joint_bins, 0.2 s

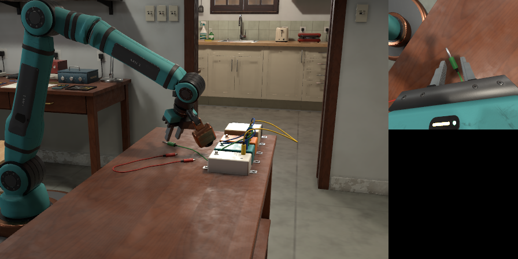R joints -26 10 108 20 84 38, 547 318 38, -47 16 -87, 32 95 0, 34. Camera 1442 -791 452, -56 78 -26, 81 59 0

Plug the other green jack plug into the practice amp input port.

127 131 128 124 129 118 79
